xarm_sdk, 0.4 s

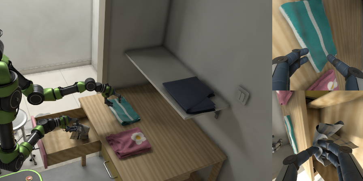R 492 20 766, 79 4 -61, -61 -3 -79, 0, tips 0 -5 142, 12 8 144, -12 7 145. L 775 58 860, 50 -9 -86, 76 -43 49, 44, tips 0 31 145, 12 -30 147, -12 -30 147. Base. Camera 53 -1356 2104, 43 69 -58, 88 -46 10
right.set_servo_cartesian([491.8, 20.1, 766.4, -127.8, -0.2, -87.1])
right.set_gripper_position(0)
right.move_thumb(0.0, -4.8, 142.0)
right.move_index(11.5, 8.3, 144.2)
right.move_middle(-11.5, 7.1, 145.3)
left.set_servo_cartesian([775.5, 58.0, 859.8, 150.4, -8.4, 65.3])
left.set_gripper_position(296)
left.move_thumb(0.0, 31.0, 145.3)
left.move_index(11.5, -29.7, 146.5)
left.move_middle(-11.5, -30.3, 146.6)
base.move(0.0, 0.0, 0.0)

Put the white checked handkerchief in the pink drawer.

right.set_servo_cartesian([458.8, 42.8, 751.7, -130.4, -0.1, -87.0])
right.move_thumb(0.0, 10.7, 133.5)
right.move_index(11.5, -3.5, 139.2)
right.move_middle(-11.5, -8.1, 137.9)
left.set_servo_cartesian([802.9, 63.2, 856.8, 145.5, -5.9, 71.0])
left.set_gripper_position(297)
left.move_thumb(0.0, 31.3, 145.2)
left.move_index(11.5, -29.3, 146.6)
left.move_middle(-11.5, -30.2, 146.6)
base.move(-0.1, 0.0, 0.0)
